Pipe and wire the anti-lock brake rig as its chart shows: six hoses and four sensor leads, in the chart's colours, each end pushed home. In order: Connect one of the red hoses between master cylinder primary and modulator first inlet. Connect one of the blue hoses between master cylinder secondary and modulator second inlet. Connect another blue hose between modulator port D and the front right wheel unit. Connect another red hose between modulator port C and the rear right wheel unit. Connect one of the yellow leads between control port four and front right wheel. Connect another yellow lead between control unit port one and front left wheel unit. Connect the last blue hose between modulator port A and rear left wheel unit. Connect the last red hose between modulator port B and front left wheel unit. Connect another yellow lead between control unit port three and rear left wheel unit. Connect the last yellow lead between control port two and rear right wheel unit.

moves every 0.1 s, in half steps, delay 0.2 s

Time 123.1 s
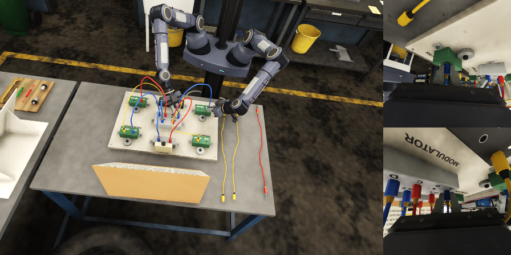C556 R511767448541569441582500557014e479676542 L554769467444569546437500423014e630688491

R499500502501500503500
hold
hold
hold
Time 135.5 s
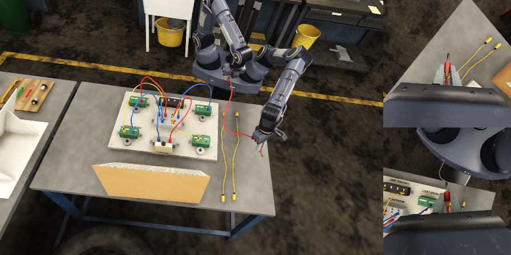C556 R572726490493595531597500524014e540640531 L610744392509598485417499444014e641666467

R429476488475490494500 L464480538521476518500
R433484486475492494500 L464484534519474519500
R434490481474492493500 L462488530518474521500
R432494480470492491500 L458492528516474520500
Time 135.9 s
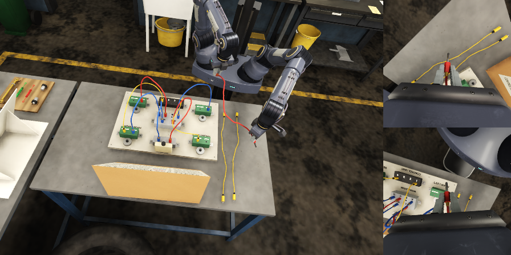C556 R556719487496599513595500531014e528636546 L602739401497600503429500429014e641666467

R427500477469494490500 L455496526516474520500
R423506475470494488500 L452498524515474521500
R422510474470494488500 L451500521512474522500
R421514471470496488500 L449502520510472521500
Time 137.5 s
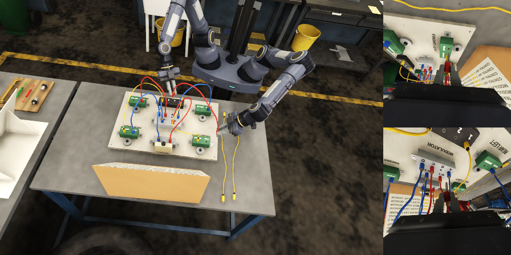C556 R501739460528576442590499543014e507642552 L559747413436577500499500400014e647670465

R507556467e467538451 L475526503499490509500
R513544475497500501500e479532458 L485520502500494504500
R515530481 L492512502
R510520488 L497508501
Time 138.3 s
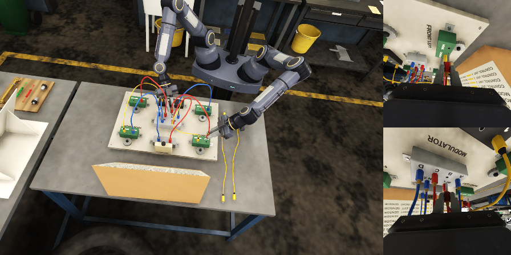C556 R501757449530571437590500543014e494654535 L550756412430571493510500401014e644676461

hold
hold
R502498501498500499500
L503498502
R503498502
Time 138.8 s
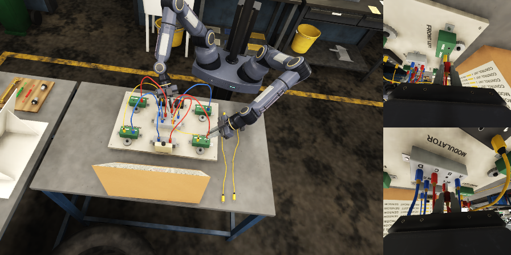C556 R501756449530571436590500543014e494654535 L550756412430571493510500401014e644676461

hold
L502498501
hold
R501504503 L500504500
R502514504 L500514500499498502500
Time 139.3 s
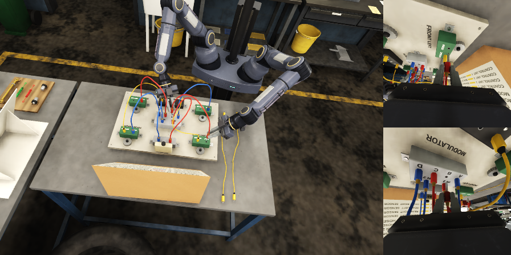C556 R502756449531571436590500543014e494654536 L550756412430571493510500401014e644676461

R502518504 L501518498
R501516503 L500516500
R502514501 L502514501
R501516503 L502516501
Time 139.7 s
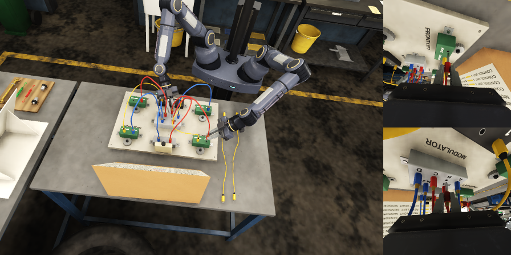C556 R502759449531571436590500543014e492656535 L550759412429570492511500401014e644678460

R501514503 L503516502
hold
hold
L500498500
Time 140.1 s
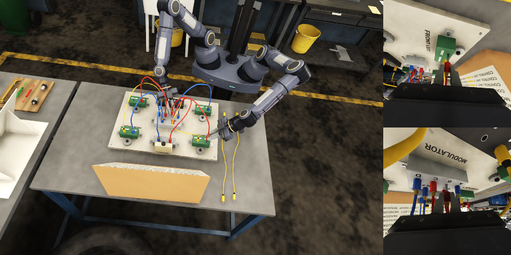C556 R502763449531571436590500543014e490659534 L550762412429570492511500401014e645681458

hold
hold
R502512501 L500512500
R502528501 L500526500
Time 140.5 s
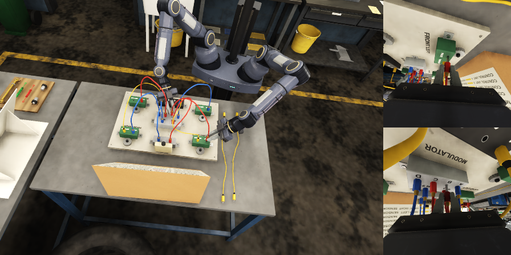C556 R502763449531571436590500543014e490659534 L550762412429570492511500401014e644680458

R501536503 L500536500
R501534503 L500534500
R500534500 L500536500
R502524501 L500526500
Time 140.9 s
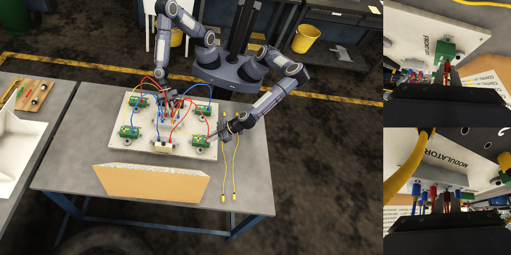C556 R502767449531569435590501543014e485663533 L550766412428569492511499401014e645684457

hold
hold
hold
hold
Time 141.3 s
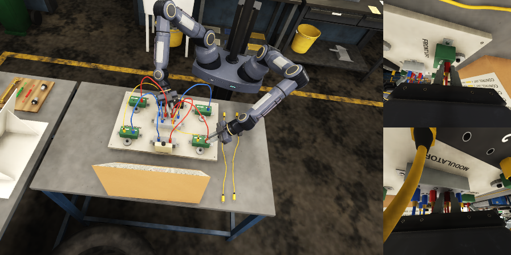C556 R502768449531569435590500543014e485664533 L550767412428569492511500401014e645685456

R501508503 L500510500
R501502503504500500514 L500502500500500496514
R501500503
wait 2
R500498500 L501498503
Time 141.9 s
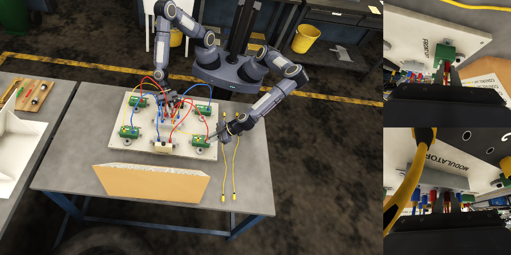C556 R502768449531570436590500543019e486663532 L550767412429570493511500401014e644684457

hold
R499496502 L502496504
R498484511 L505494503
R497466519 L510490504
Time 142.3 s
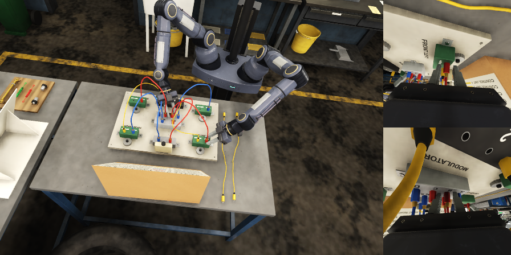C556 R502768449531571436590500543028e486663532 L550768412430571492511500401028e644684457

R498446532 L515486507499504497500
R500434545 L519484507500506496500
R501424555502500501500 L523486508501512491500
R506420561503500502500 L525490509501516484500
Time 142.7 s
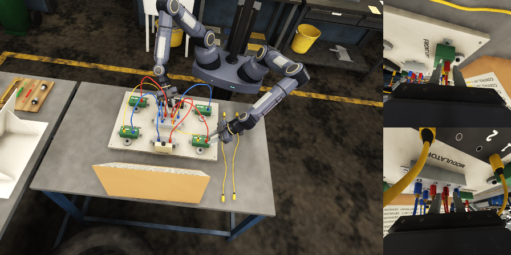C556 R501762453531571436590500543028e489657537 L552766412430571493510500400028e645682458

R515424562503500502500 L525494509498522480500
R520430562506502502500 L525498509499526476500
R524444558508502503500 L526500504499526476500
R529454554510502504500 L523502501497528475500
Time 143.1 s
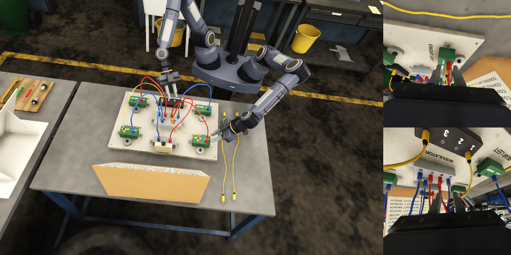C556 R502745466530572437590500543028e501644553 L557764414438578501498499400028e643678459

R535466549511504505500 L522506500496528476500
R537474543511504505500 L520506498493528477500
R539478539511504505500 L520504494492526476500
R540482537514504504500 L520504491491526477500
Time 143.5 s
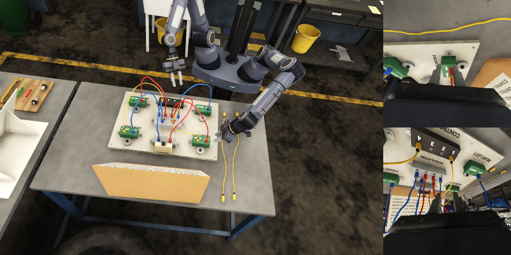C556 R509734479525578442592500540028e513638572 L562765414457590511474500403028e635678459

R541488536516504505500 L520506491491528477500
R543492532516506505500 L520504487490528479500
R544496528517506506500 L520504484488528478500
R542498524517506506500 L518504483487528480500
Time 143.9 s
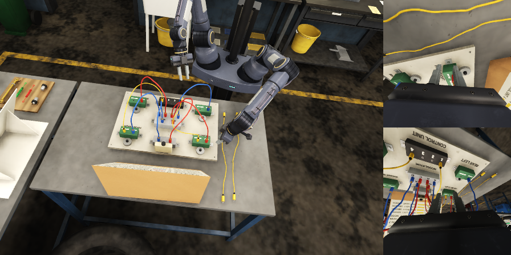C556 R517731486521583449593500538028e516638580 L566766412473596512457499410028e629679459

R543500522520508506500 L517504477486528481500
R542500520520508506500 L519504474486528481500
R542502512520508506500 L519502474485528483500
R543506511522510507500 L518500471482528484500
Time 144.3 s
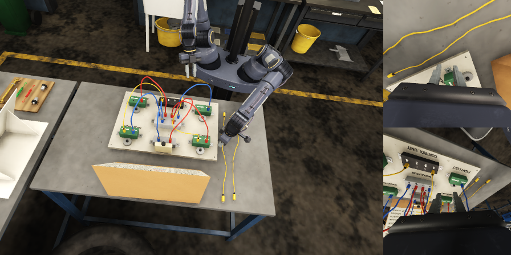C556 R526731491514590460595500533028e517639583 L570767408490599507439499421028e623680460

R546510506525510506500 L517500466482528484500
R548514502526512507500 L516500460481528485500
R550518499527512506500 L516500456481528485500
R557520496527514506500 L516498453480528487500
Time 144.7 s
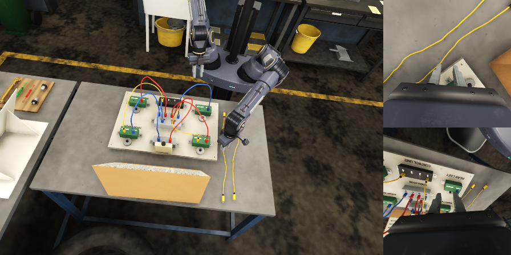C556 R536732493506597477597500525028e513638570 L574767400505600493421500438028e618681460

R559524493527514506500 L515498450480528490500
R561528489528516504500 L516498449479528492500
R565530487529516502500 L516498446479528492500
R566532485529518502500 L515498443478528490500
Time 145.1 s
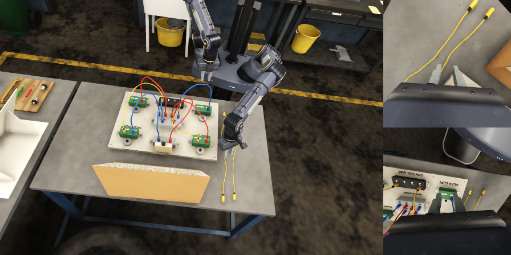C556 R547737492500600495599500516028e512639553 L577767390510597479411500455028e616683460

R567534484531518500500e540534388 L514498440478528493500
R571538481532518499500 L512498441477530495500
R572538480532518499500 L512498441478528498500
R571540479532518499500 L510498440478526498500
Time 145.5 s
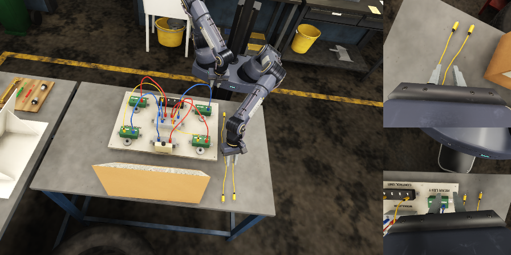C556 R561744488499598519600500503028e518645528 L580767377510592462403500475028e617685459

R572542477530518498500 L509500437479526499500
R573544475529520495500 L508500439479526499500
R575546472530520493500 L508502439478526500500
R572548472529518492500 L507502440480526502500
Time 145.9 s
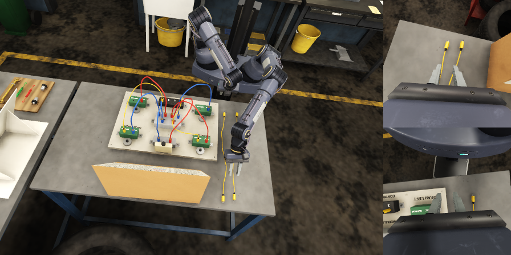C556 R577753483504591542599501489028e529658507 L582768363502585447400500496028e620689456

R568548475526518493500 L507506445482524503500
R563546476523516493500 L506508449483522504500
R548542481518512495500 L505512463486516503500
R535536487513510494500 L504512474489510502500
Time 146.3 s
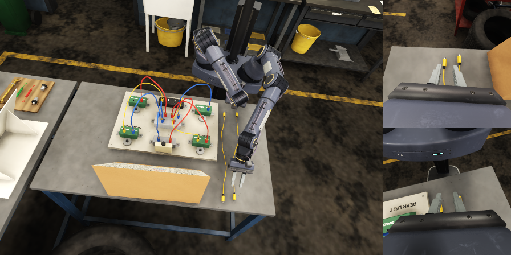C556 R595765476517577561596500473028e541681489 L584769348488575435402500517028e625700452

R521528492508508495500 L501512484494508501500
R511520498504504498500 L500512493497504501500
R503510499
L498500503
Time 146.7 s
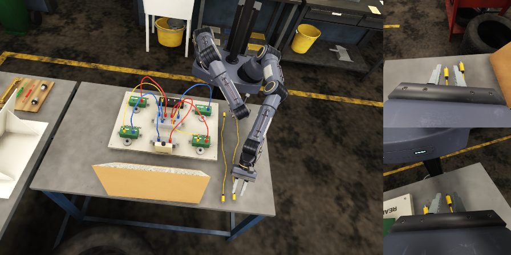C556 R601772473523571567595500468028e544690485 L585772342482571432403500525028e626707451

hold
hold
hold
hold
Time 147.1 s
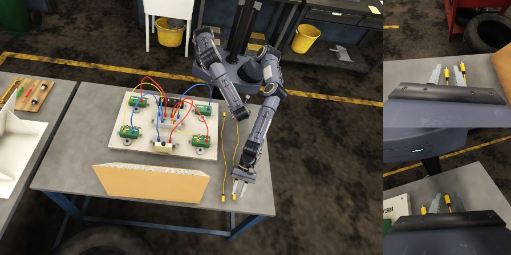C556 R602773472523571567594500467028e545691485 L585773342482571431403500525028e626708451

L498496506
R498500503 L496496507
hold
R498498503
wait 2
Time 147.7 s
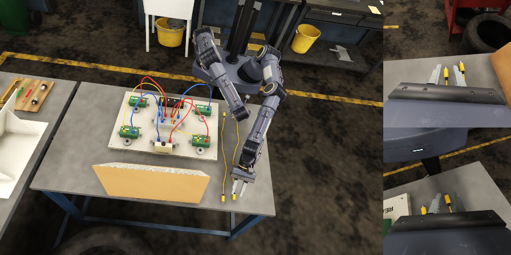C556 R602773472523571567594500467028e545691485 L584773342482571431403500525028e626708451

R498518503 L501516506
R500536504 L500536507
R500542504 L500542507
R498536503 L501532506
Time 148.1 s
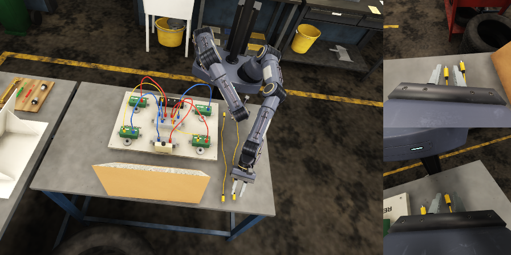C556 R602777473523570567594500467028e545694484 L584777343482571432403500525028e626710451

R498526503 L501522506
R498516503 L500516504
R499508502 L500508504
R499504502 L500504504
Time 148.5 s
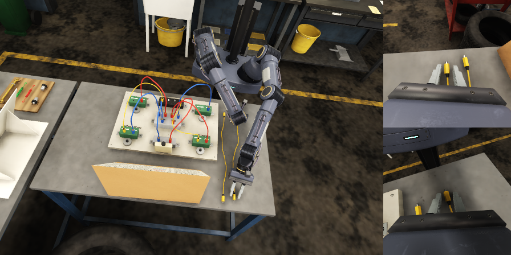C556 R602783473523570567594500467028e546697483 L585783343482571431403500525028e625713450

hold
R499502502
R499502502500500500472 L500500504500500500472
hold
hold
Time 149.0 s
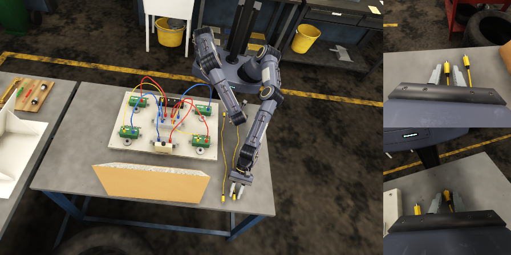C556 R602784473523570567594500467028e546698483 L585784343482570431403500525028e625714450

hold
hold
hold
L498500503
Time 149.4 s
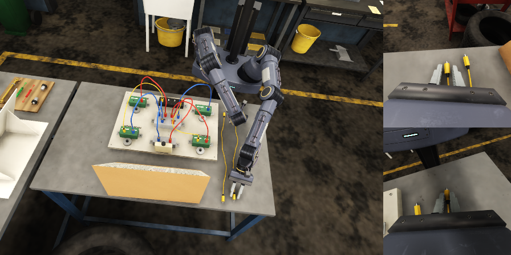C556 R602784473523570567594500467012e546698483 L585784343482570431403500525013e625714450

hold
hold
R495488504497498501500 L499484513503496499500
R490474505496496502500 L502466527506492499500
R483460508494492501500e486470508 L504448543511484498500
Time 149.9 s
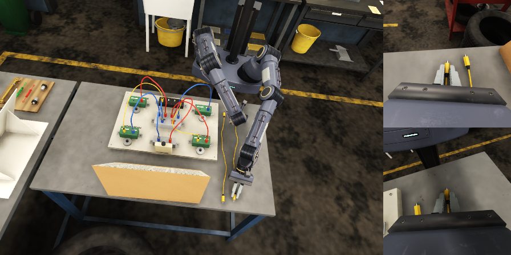C556 R601783473523571567595500468012e546697483 L585783344483571432403500524012e625712450

R478458512492490502500 L506444558515478498500
R473460513491488504500 L505446570518472497500
R471458512489486502500 L505444577521470497500
R469458511488484504500 L503444580523468498500
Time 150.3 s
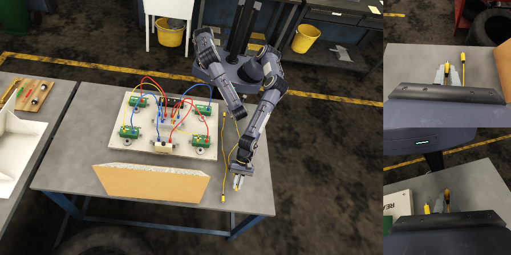C556 R598776474518574565596500473012e543691485 L586774353492576436401499512012e624698453

R469462511488486504500 L503448580523468501500
R469464511489486502500 L503450580522468502500
R469464511487486501500 L502450579522468502500
R469464511487486501500 L501450581524468503500
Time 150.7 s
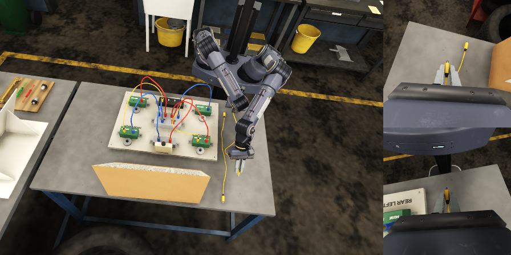C556 R590766476508581558599500485012e540677491 L587761372507587451401499485012e622678461

R469466511487486501500 L499452580523468505500
R470466509487486501500 L498452582522468507500
R470468509487486501500 L497454579521468508500
R469468511486486500500 L496454581521468511500
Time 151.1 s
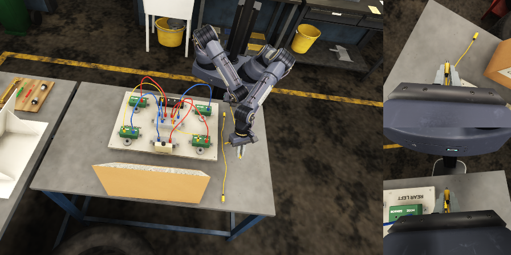C556 R583759478502586550600500496012e536667497 L587751388513594468408500461012e623668467

R469468511486486500500 L496456581520468510500
R470468509487488499500 L495454578519468512500
R470468509487486499500 L494454577517468514500
R469470511487486499500 L494456577517470514500
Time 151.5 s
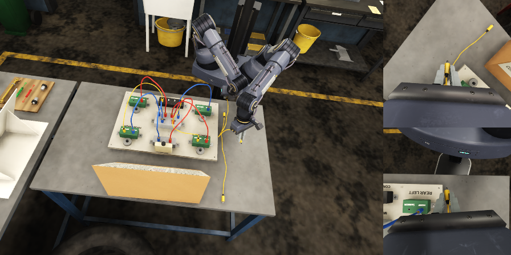C556 R577752480498591541600500506012e531659505 L587741405511598484420500440012e627660473

R467470510486488500500 L493456578516468515500
R469470508487488499500 L493456578515468517500
R470470509487488499500 L491456577515468517500
R470472509485488498500 L490458575514468519500
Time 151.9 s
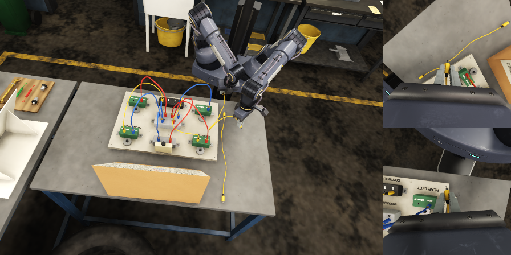C556 R571747482495595532599500515012e527654512 L586733419504600496434499424012e632654478

R469472508485488498500 L491458573513468518500
R467472510485488498500 L491458573510468518500
R469472508486488496500 L490460572510470518500
R469472508484488495500 L489462569509470520500
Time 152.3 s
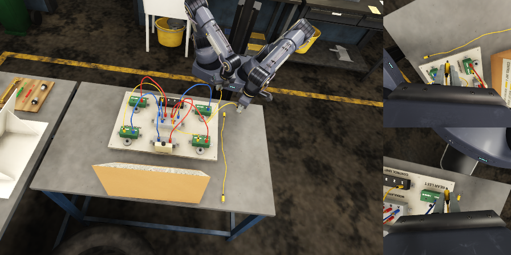C556 R563740483495598519597500525012e520646525 L584723437488599505458499409012e642645491

R467474507483490496500 L489462569508468521500
R466474509483490496500 L489462569506466520500
R469476508484490495500 L489464566504468519500
R467476507483490494500 L487466565503468518500
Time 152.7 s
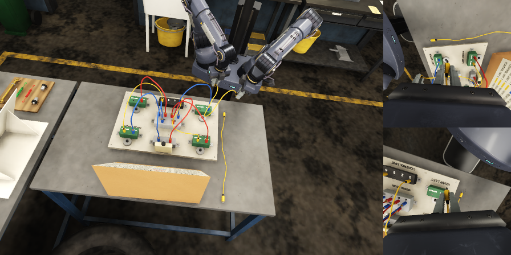C556 R556734485497600507594501533012e515642537 L581715452472596505481500402012e651640503

R465476506483490494500 L488468563502468520500
R462478507481492493500 L486472562500468519500
R462482507481494493500 L486474560500468519500
R458484506479494492500 L482478558498466518500
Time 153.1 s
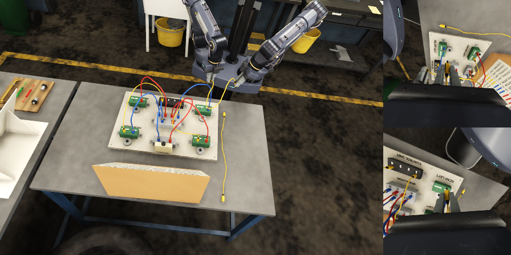C556 R548729486502600493592500539012e512639552 L579709465458591497506500400012e660638518

R456488503479496489500 L480484554496466517500
R450492501476498489500 L473494549496468517500
R446496499476498489500 L469502544498470515500
R449500498479498489500 L468508539497474512500
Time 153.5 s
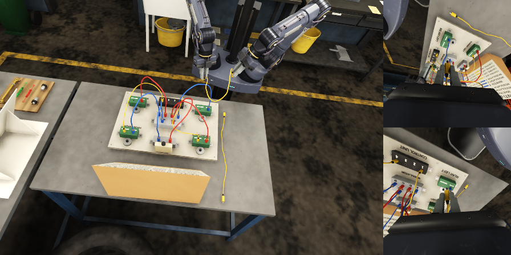C556 R540727486510597480591500542012e512638564 L575705476450585485528500404012e666638527

R450504497482498491500 L468512532495476511500
R453506496483498494500 L469518526495480508500
R456508495483500494500 L470520521495482508500
R457510496485500493500 L469522518497484508500
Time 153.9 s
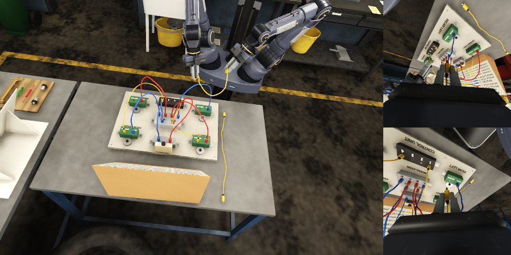C556 R529728485517592465590500543012e514638575 L567708483447580472546500411012e668639529

R460512496487498494500 L471524515498486506500
R461514494487498494500 L472528511497486505500
R460516496487500494500 L471532508497488505500
R460518496487500494500 L471534505497488505500
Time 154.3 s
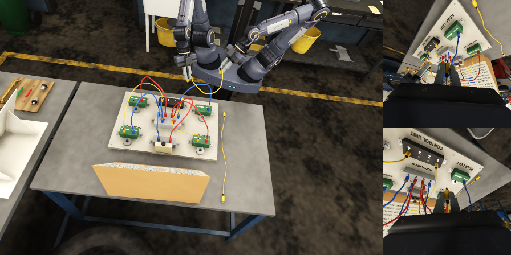C556 R518731484523586454590500544012e515638576 L560714487447576463557500418012e661638521

R458522495487498494500 L470540502497488505500
R455528493486498496500 L469546497496490507500
R455532493486500496500 L470552491497490505500
R455538493487500494500 L470562483498490503500
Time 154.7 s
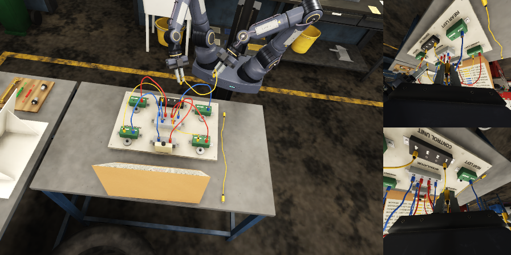C556 R508736482527580446589500545012e512639571 L553723487447573457563500423012e649636513

R457546494489500495500 L471572475498492503500
R459556493489500495500 L474582467498494503500
R468560494490498496500 L479586458498494503500
R477558495494498498500e442538468 L484582454
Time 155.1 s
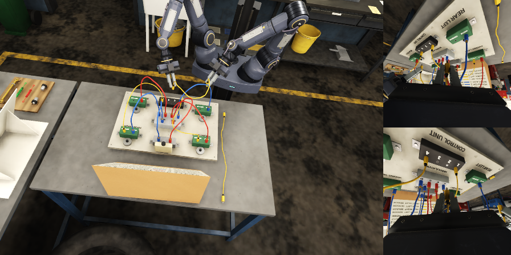C556 R499746480530574439590500545012e502643561 L546739481449572453568500427012e629640502

R485554498496500500500 L490574456499498502500
R493546500 L495558463
R499538502 L499548471
R502524501 L500532478
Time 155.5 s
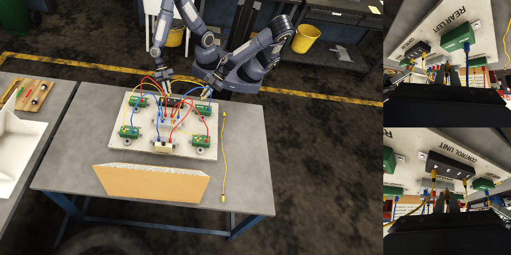C556 R494758479532571437589500545012e493649556 L543754473449571451569500428012e618647492

R502516501 L501520487
L503510495
hold
L502498501
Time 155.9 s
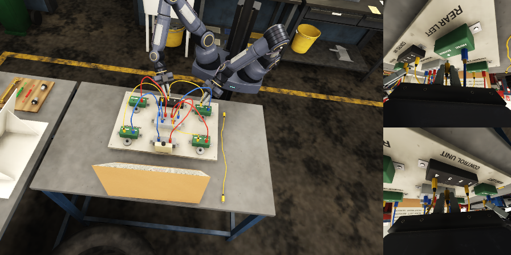C556 R494763479532571437589500545012e488653553 L543761468449571451569500428012e613654483

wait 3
R504500500 L503500499
L506500499
R504498500
L504498500
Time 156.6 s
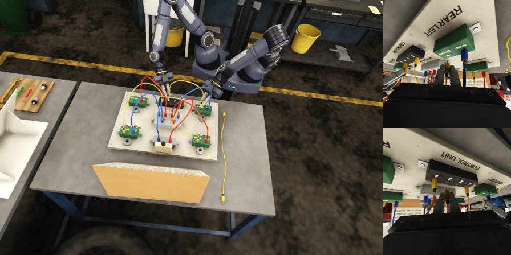C556 R494763479532571437589500545012e488653553 L543761468449571451569500428012e614654483

hold
hold
R503508499498498499500 L500508500
R503518499 L497516501
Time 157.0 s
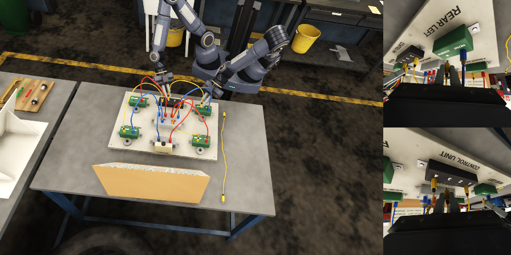C556 R495763479532571437589500545012e488653553 L543761468449571451569500428012e614654483

R503520499 L497518501
R503516499 L500514500
R503514502 L504516500
R503516502 L504516500
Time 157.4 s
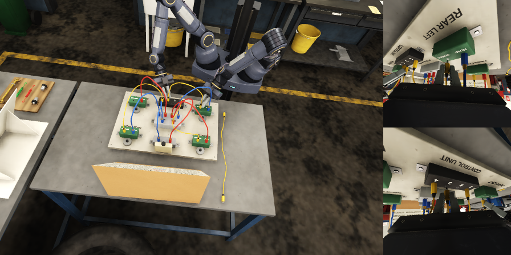C556 R495767479533570437589500546012e485657552 L542765468449571451569500428012e611658480

R502512501 L503512502500498500500
R502508501
L502508501501500498500
hold
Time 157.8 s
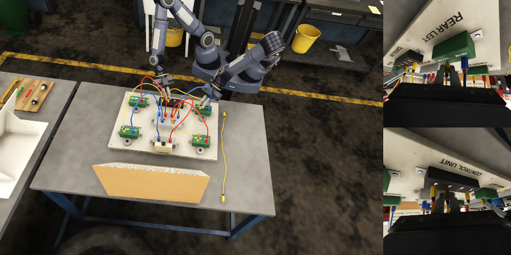C556 R495769479533570436589500546012e483658551 L542766468449570450570500428012e610659479

hold
R502512501 L503514499
R502520501 L504520500
R502522501 L503522499
R502518501 L503520499
